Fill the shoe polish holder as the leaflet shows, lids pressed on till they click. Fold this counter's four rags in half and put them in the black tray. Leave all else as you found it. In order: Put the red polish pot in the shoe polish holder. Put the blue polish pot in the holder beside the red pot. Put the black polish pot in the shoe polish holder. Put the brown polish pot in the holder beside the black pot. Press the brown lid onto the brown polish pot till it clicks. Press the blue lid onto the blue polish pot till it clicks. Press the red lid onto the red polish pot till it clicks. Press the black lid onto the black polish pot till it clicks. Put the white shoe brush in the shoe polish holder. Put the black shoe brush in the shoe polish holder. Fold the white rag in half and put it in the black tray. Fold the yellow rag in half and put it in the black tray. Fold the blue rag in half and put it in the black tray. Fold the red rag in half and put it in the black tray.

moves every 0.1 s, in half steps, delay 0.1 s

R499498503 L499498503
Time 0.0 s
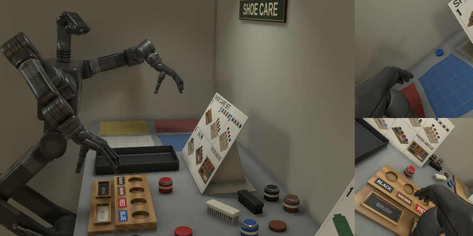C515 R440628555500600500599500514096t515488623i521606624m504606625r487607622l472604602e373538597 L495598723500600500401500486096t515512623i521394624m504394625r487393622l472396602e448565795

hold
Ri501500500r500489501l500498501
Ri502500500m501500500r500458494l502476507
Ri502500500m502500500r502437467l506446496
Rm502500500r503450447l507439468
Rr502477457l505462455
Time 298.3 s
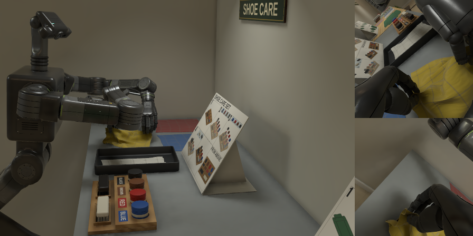C515 R427640707499600503486497599000t515540625i521556626m504554625r487549621l473551610e460598608 L467643711500600497491503600000t515454622i521442625m504441624r488447622l473445609e401601772

hold
hold
R498494496 L501492497
R499490494 L503488494502498499500
R499484489 L506478490
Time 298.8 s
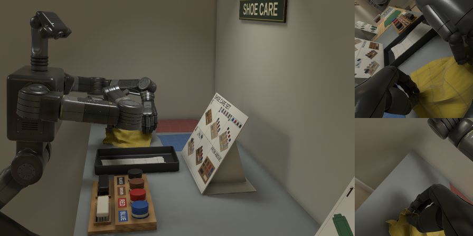C515 R427640707499600503486497599000t515540625i521556626m504554625r487549621l473551610e460598608 L467643712500600497491503600000t514454622i521442625m504441624r488447622l473445609e401601772

R499478485 L510472488500496500500
R500474482 L511464487500496500500
R500472482500498500500 L511464487500494500500
R500474482 L511462487502494499500e516482496
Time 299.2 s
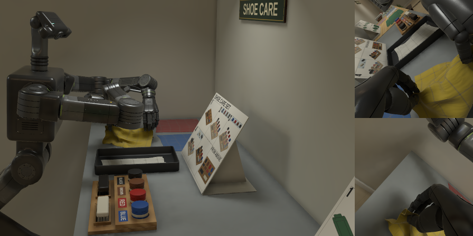C515 R427637705499600503486497599000t515540625i521556626m504554625r487549621l473551610e461596606 L469638710500600497489503599000t514454622i521442625m504441624r488447622l473445609e403600771

R500472482500498500500 L513464486503494501500
R499472480 L512464485
R501472479 L511464483500496500500
R502472479 L510464481
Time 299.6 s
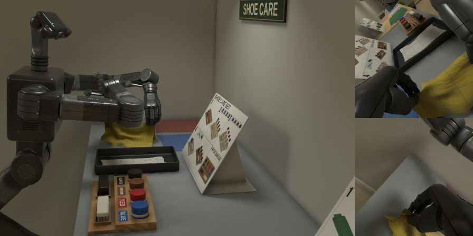C515 R428632701499600503485497599000t515540625i521556626m504554625r487549621l473551610e462593604 L472631708500600498486502599000t514454622i521442625m504441624r488447622l473445609e406597770

R504470478 L509466478
R503470476 L508468476
R504470473 L508466476
R504470473 L508466476
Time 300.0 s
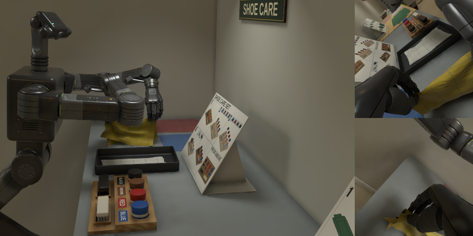C515 R429627697499600503485497599000t515540625i521556626m504554625r487549621l473551610e463591600 L474625704500600498484502599000t514454622i521442625m504441624r488447622l473445609e410595768

R505472475 L508466476
R503472476 L509468478
R504474478 L507472478
R503478480 L505476484
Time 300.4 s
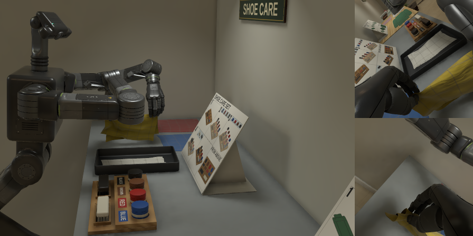C515 R430621693499600503485497599000t515540625i521556626m504554625r487549621l473551610e463588596 L476619700500600498484502599000t514454622i521442625m504441624r488447622l473445609e414593765

R502484486 L503484487
L501490493
hold
hold
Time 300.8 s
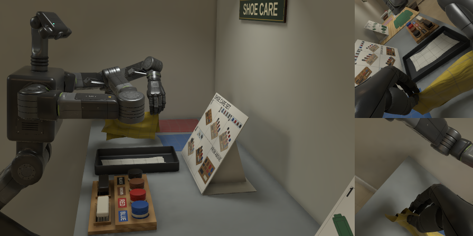C515 R430618690499600503485497599000t515540625i521556626m504554625r487549621l473551610e464587594 L477616697500600498484502599000t514454622i521442625m504441624r488447622l473445609e417592764

hold
hold
hold
hold
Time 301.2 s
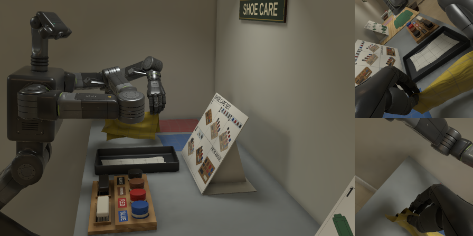C515 R430619690499600503485497599000t515540625i521556626m504554625r487549621l473551610e464587594 L477616697500600498484502599000t514454622i521442625m504441624r488447622l473445609e417592764

hold
hold
hold
hold
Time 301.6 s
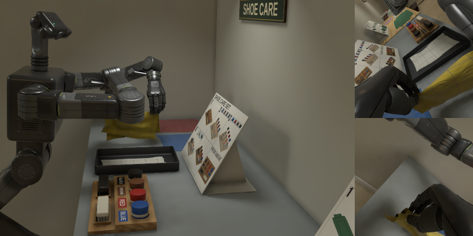C515 R430619690499600503485497599000t515540625i521556626m504554625r487549621l473551610e464587594 L477616697500600498484502599000t514454622i521442625m504441624r488447622l473445609e417592764

hold
hold
R497498504 L497498504
R494498510 L494498510
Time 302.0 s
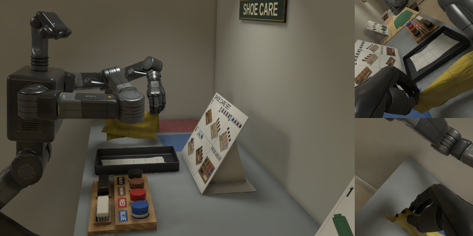C515 R430619690499600503485497599000t515540625i521556626m504554625r487549621l473551610e464587594 L477616697500600498484502599000t514454622i521442625m504441624r488447622l473445609e417592764

R490498521 L490498521
R486500530 L489498531
R485500537 L487498536e475494517
R484500540 L486498539
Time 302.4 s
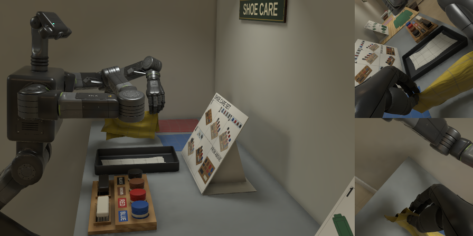C515 R429619694499600503485497599000t515540625i521556626m504554625r487549621l473551610e463586598 L476616701500600498484502599000t514454622i521442625m504441624r488447622l473445609e414592766

R486500539 L486498539
R486500539e493490539 L486500539
R486500539e492476538 L486500539
R486500539e492464536 L486500539
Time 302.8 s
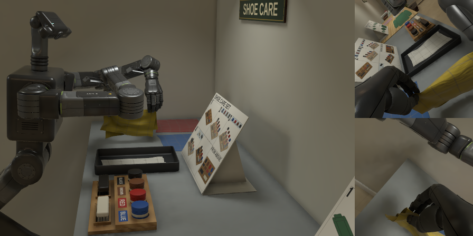C515 R427619702499600503485497599000t515540625i521556626m504554625r487549621l473551610e462585606 L473616709500600498484502599000t514454622i521442625m504441624r488447622l473445609e409591769

R485500537e489458535 L485500537
R487504531e489460531 L487502531
R490510519e492476520 L490510516
R493518504 L494518501
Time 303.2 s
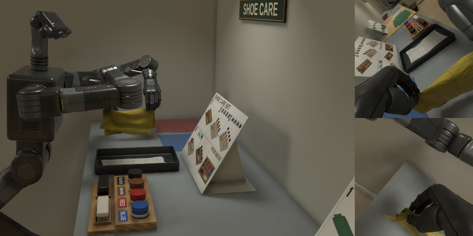C515 R424620710499600503485497599000t515540625i521556626m504554625r487549621l473551610e460578613 L471617717501600498484502599000t514454622i521442625m504441624r488447622l473445609e404591772

R498526488 L497528486
R500530478 L500530478
R501532472 L501532470
R499532471 L501532470
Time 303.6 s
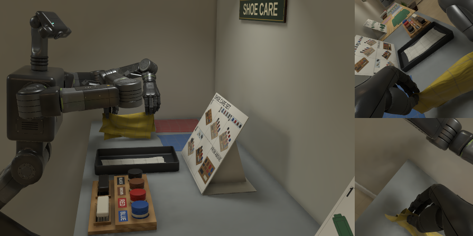C515 R424625709499600503485497599000t515540625i521556626m504554625r487549621l473551610e460579612 L471622716500600498484502599000t514454622i521442625m504441624r488447622l473445609e403593772

R501532470 L502530470
R501530468e507532474 L502528470
R503530467e506534472 L502528470
R502530470 L502528470
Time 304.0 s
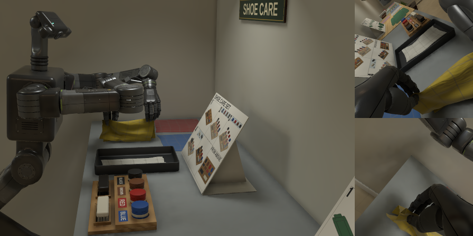C515 R424631704499600503485497599000t515540625i521556626m504554625r487549621l473551610e462583607 L471628710500600498484502599000t514454622i521442625m504441624r488447622l473445609e405596771

R502530470 L503528467
R502530470 L502530470
R501530468 L502530470
R502530470 L502528470
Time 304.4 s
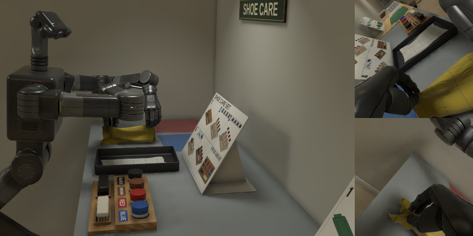C515 R425638698499600503485497599000t515540625i521556626m504554625r487549621l473551610e463589601 L472634705500600498484502599000t514454622i521442625m504441624r488447622l473445609e407599769

R502530470 L503528467
R504530469 L504528469e513508491
R502528465 L503528467
R504526464 L503524467
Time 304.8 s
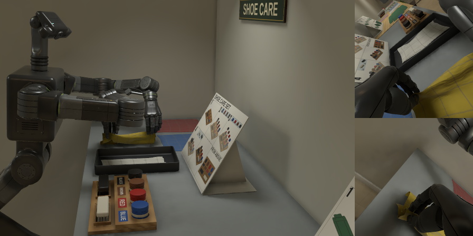C515 R426644693499600503485497599000t515540625i521556626m504554625r487549621l473551610e463593596 L473641699500600498485502599000t514454622i521442625m504441624r488447622l473445609e409602767

R502522465 L502522465
R503522467 L503520467
R502516474 L502516474
R501510484 L501510484
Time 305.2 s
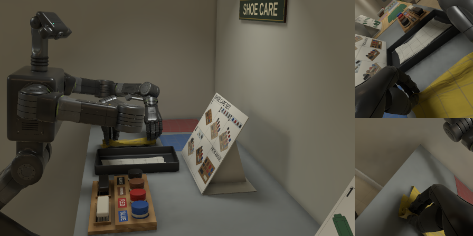C515 R427649686499600503485497599000t515540625i521556626m504554625r487549621l473551610e463596589 L473645693500600498484502599000t514454622i521442625m504441624r488447622l473445609e412604764

R500504491 L500504491
Ri500498500
hold
Rm500499500
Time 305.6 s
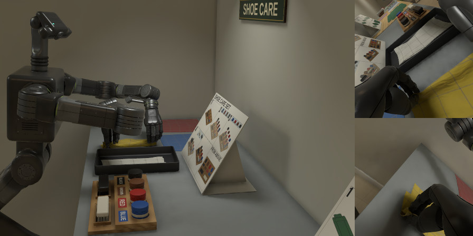C515 R427650684499600503485497599000t515540625i521555626m504554625r487549621l473551610e463597587 L474647690500600498484502599000t514454622i521442625m504441624r488447622l473445609e413605763

Rt500502499l500499500
Rt500501499i500500499m500499500r500501500l499501500 Lt502496499i500507498r500499500l499499500
R499496498t500496500i500505500m500505500r500508501l498508500 L499496498t501505501i500501499m500498500r500494500l499494500
Rt500490500i500510500m500510500r500514501l499513501 Lt501515502i500494500m500494501r500489500l500492500
Rt500489500i500510500m500512500r500516500l501515500 Lt500518502i500492500m500492501r500489500l500488500
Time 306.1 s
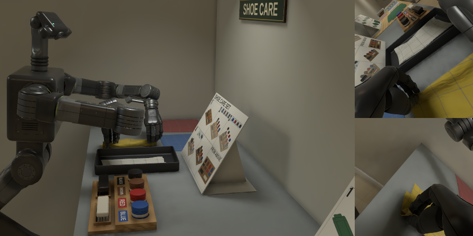C515 R427650684499600503485497599001t515539624i521556625m504555625r487551622l472553609e463597587 L474647690500600498484502599000t515455622i521442625m504441624r488445622l472443609e413605763

Rm500508500l501509499 L497496499t500515502r500492500l500492500
Rt500496500i500503500l501506499 Lt500507501l500495500
R496494497t500498500i500502500r500502500l500504500 Lt500504500i500497500m500498500r500496500l500496500
R496488497t500493500i500507500m500506500r500507500l500508500 L499492498t500508500i500492500m500493500r500492500l500492500
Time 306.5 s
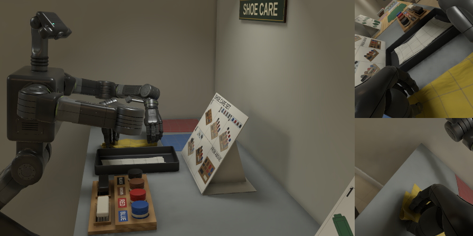C515 R427650684499600503485497599022t515528624i521566626m504566625r487566622l472567609e463597587 L474647691500600498484502599024t515472625i521434625m504433625r488434622l472432609e413605764

R499478498t500491500i500508500m500508500r500508500l500509500 L499486498i500492500m500492500r500492500l500492500
R499466498 L498478496m500494500
R499456498l500503500 L498474496
R497452499 L497472499
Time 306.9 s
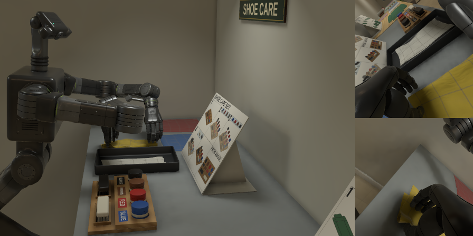C515 R427647684499600503485497599038t515520625i521573626m504573625r487574622l472576609e463594587 L474645691501600498484502599039t515480624i521426625m504426625r488426622l472424609e413604764

R498458505500504500500e503468510 L498474501
R496470513500512500500 L500478504
R495482525500522500500 L503484510
R493492531502530499500 L505490518
